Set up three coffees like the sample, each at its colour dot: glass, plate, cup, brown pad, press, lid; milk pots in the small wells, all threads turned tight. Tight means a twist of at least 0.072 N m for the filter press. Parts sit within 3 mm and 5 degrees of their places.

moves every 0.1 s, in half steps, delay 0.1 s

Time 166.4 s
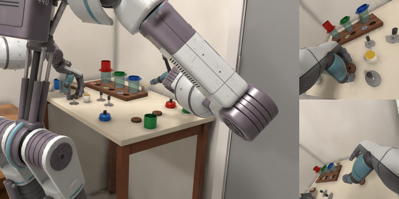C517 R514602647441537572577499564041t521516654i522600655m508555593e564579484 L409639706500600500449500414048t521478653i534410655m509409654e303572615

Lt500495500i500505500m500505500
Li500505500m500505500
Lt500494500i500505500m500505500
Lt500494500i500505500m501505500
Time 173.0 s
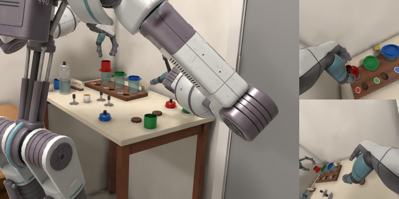C517 R514602647441537572577499564041t521516654i522600655m508555593e564579483 L444594756502600500422501437057t521481653i534404655m509404654e348564657

L515466397498536500500
L516470399498536502500
L512470409498534502500
L511478429498526502500
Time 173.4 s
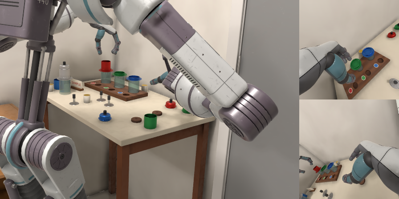C517 R514602647441537572577499564041t521516654i522600655m508555593e564579483 L447588739501600501411501455057t521481653i534404655m509404654e341563655

L507486452496518499500
L504494476
hold
hold
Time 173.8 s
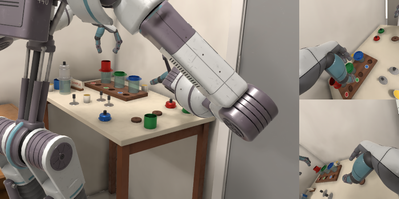C517 R514602647441537572577499564041t521516654i522600655m508555593e564579483 L448585728500600500405501467057t521481653i534404655m509404654e338563654

hold
hold
Le491486506
Le477464512
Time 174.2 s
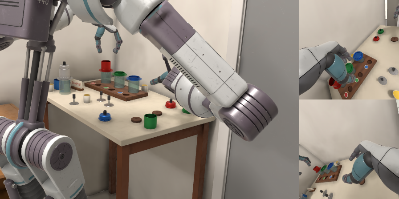C517 R514602647441537572577499564041t521516654i522600655m508555593e564579484 L448585728501600500405500467057t521481653i534404655m509404654e339563654

Le469446517
Le469440517
L498502500500500500500e470440517
Le473442515
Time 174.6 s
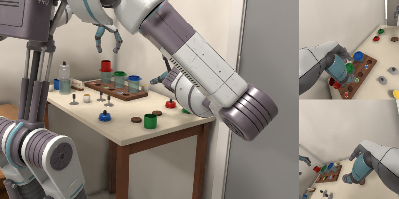C517 R514602647441537572577499564041t521516654i522600655m508555593e564579484 L448585728500600500405500467057t521481653i534404655m509404654e334553657

Le477444514
Le481446513
Le484448511
Le486456510
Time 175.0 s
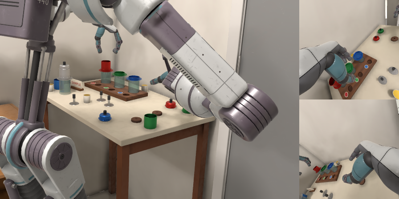C517 R514602647441537572577499563041t521516654i522600655m508555593e564579484 L448585728500600500405500467057t521481653i534404655m509404654e329542660

L498500500
hold
hold
hold
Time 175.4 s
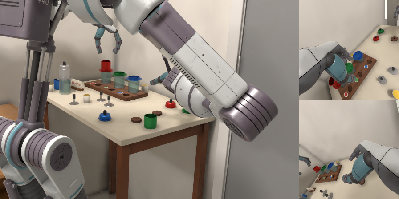C517 R514602647441537572577499564041t521516654i522600655m508555593e564579484 L448585728500600500405500467057t521481653i534404655m509404654e327537661

hold
L501490494t500498500i500503500m500502500
L503484484500496500500t500495500i500506500m500505500
L506504458500484500500
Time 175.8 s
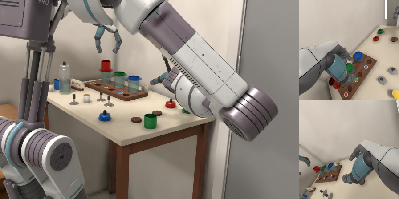C517 R514602647441537572577499564041t521516654i522600655m508555593e564579484 L448584727500600500405500467055t522480653i534405655m509405654e327536661

L508538432500472500500t500495500i500506500m500505500
L509564414500464500500t500496500i500505500m500505500
L510568412500462500500t500496500
L512570413500460500500t500496500m500503500
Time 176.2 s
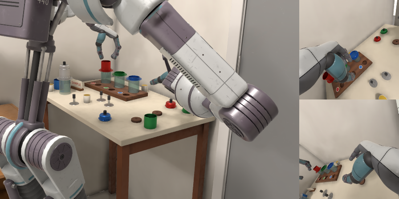C517 R514602647441537572577499564041t521516654i522600655m508555593e564579484 L450592714500600500414500449042t522474653i534412655m509411654e322538658

L514570413500462500500i500502500m500501500
L513570415500462500500t499500500i500500499
L511570417500462500500t500499500e509548483
L511570419500462500500i500499500
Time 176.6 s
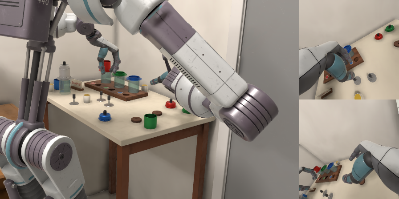C517 R514602647441537572577499564041t521516654i522600655m508555593e564579484 L453606697500600500431500428038t521472653i534414654m509413654e321545653

L509566426500466500500t500499500
L507556450500474502500
L504542476500486502500
L501524494
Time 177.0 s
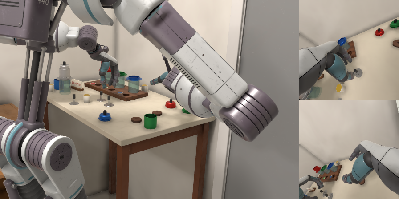C517 R514602647441537572577499564041t521516654i522600655m508555593e564579484 L454618684500600500448500415038t521471653i534413655m509413654e324556650

L498510500500498500500
hold
hold
hold
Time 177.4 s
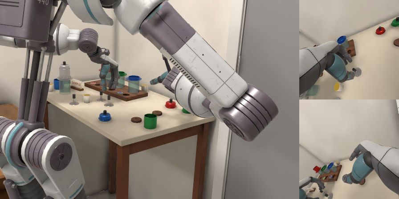C517 R514602647441537572577499564041t521516654i522600655m508555593e564579484 L454620684500600500449500414038t521471653i534413655m509413654e325558649

L502512502t500496500i500504500m500503500
L502526502t500495500i500505500m500504500
L500538502t500495500i500506500m500504500
L500538502t500495500i500506500m501504500
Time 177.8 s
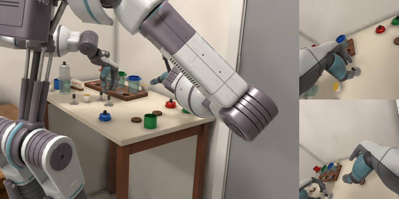C517 R514602647441537572577499564041t521516654i522600655m508555593e564579484 L454624684500600500449500414031t522467653i534417655m509416654e325559649

L500536502t500496500i500506500m501504500
L500532498t500496500i500506500m500504500
L500522498t500496500i500506500m500505500
L500514500t500496500i500506500m500505500
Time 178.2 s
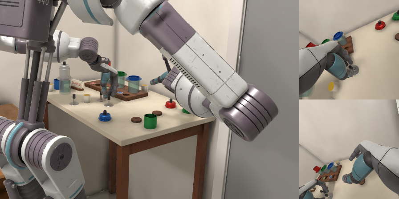C517 R514602647441537572577499564041t521516654i522600655m508555593e564579484 L454631684500600500449500414018t522462653i534425655m509421654e326563647

Lt500496500i500506500m500505500
Lt499495500i500506500m500505500
Lt499495500i500506500m500505500
Lt500495500i500505499m500505500
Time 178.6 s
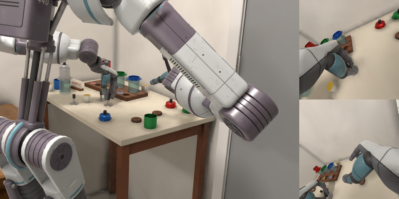C517 R514602647441537572577499564041t521516654i522600655m508555593e564579484 L454632684500600500449500414007t521457654i534432655m509428654e326563647

Lt500500499i500502499m500505500
Lt500498499i499503499m500501500
Lt501494498i499503499m500501499
Lt501491498i499504499
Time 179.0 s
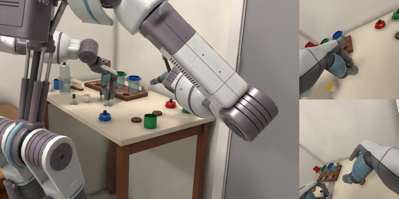C517 R514602647441537572577499564041t521516654i522600655m508555593e564579484 L454632684500600500449500414005t521457653i534434655m509430655e326563647

Lt501492498i499503499m500502499
hold
L500502500
Li499504499
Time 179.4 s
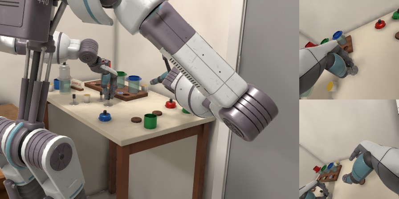C517 R514602647441537572577499564041t521516654i522600655m508555593e564579484 L454632684500600500449500414003t521455653i534434655m509429655e326563647

hold
hold
L500502500m499503498
Lt501493498e501494504
hold
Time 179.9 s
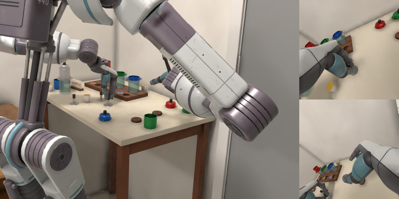C517 R514602647441537572577499564041t521516654i522600655m508555593e564579484 L454632684500600500449500414003t521455653i534435655m509430654e326563646

hold
Lt501493498
Rt500496500i500504500 L500494500t501492498m500503499
Rt500493500i500507500 L500480502
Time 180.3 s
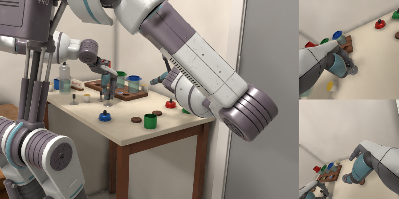C517 R514602647441537572577499564041t521516654i522600655m508555593e564579484 L454632684500600500449500414002t521455653i534435655m509430654e326562647

R499492504 L499456508500498500500
R497480508 L498432520500490500500i499504498m500504498
R485476528e504504533 L496422532500480502500
R467482557500500502500e494522566 L496430544500470502500
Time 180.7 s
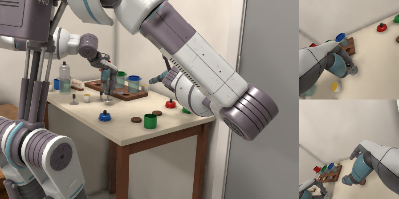C517 R513600648441537572577499563051t521510654i522607655m508555593e564579484 L454624686500600500451500413002t521454653i534434655m509429654e325560648

R454494585e481540594 L494444558500464502500
R448504596e471546604 L494458568500462500500
R445508600e464544607 L491464574500462500500
R445508600e460540607 L491468574502462500500
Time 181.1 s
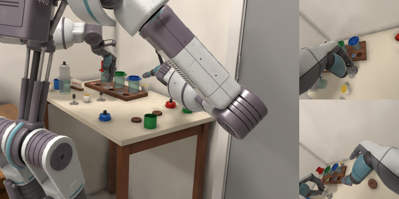C517 R505598662441537572577500564051t521509654i522607655m508555593e561585501 L453612696500600499472500404002t521454653i534435655m509429654e330558652

R446506598e456536606 L492472576502462502500
R448510598e453532603 L492476576502460502500
R448508598500502500500e449526603 L492476578502460500500
R447508600e447520602 L490476577502462500500
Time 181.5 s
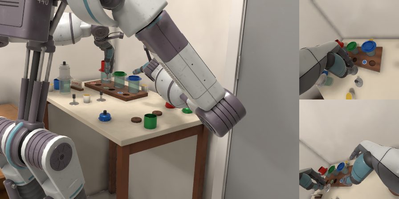C517 R494600682441537572577500564051t521509654i522607655m508555593e552592522 L451606711500600499499499400002t521454653i534435655m509429654e338560656

R445508600e443516600 L490476577502462502500
R446510598e440512597 L490476577500462502500
R446510598e438506596 L492476578502462500500
R448510598e436502594 L492476578502462500500
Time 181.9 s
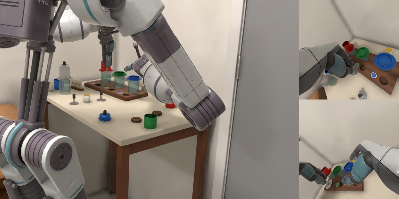C517 R483601702441537572577500564051t521509654i522607655m508555593e541595542 L448601727500600499526499403002t521454653i534435655m509429654e347560660

R448510598e434498594 L492478576502462502500
R448508598e431492591 L492476578502462502500
R448508598e429488591 L492476578502462502500
R448510598e425482590 L490476577502462500500
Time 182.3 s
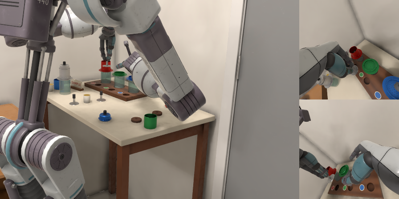C517 R470603725441537572577500564051t521509654i522607655m508555593e525594566 L446596744500600499553499415002t521454653i534435655m509429654e363557666

R446512598498502500500e421478589 L490478575502460500500
R448510598e417472589 L492476578502460500500
R448510596e425458590 L492476576502462502500
R451516593e440438593 L493482574504464503500
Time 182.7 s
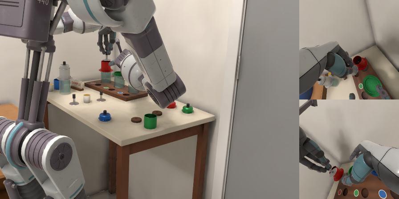C517 R460604743441537572577500564051t521509654i522607655m508555593e513590579 L444591758501600499572498431002t521454653i534435655m509429654e373554669

R460518574e459436580 L495492560504470503500
R480524545e476454553 L495508538502482500500
R495528517e491478525 L497518518502492500500
hold
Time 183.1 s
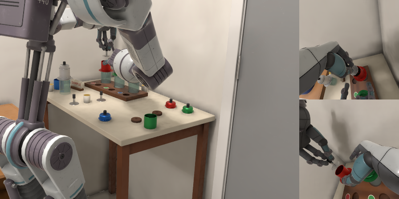C517 R452608758441537572577500563051t521509654i522607655m508555593e503579595 L443590770500600499585499447002t521454653i534435654m509429654e387548672

hold
hold
hold
hold
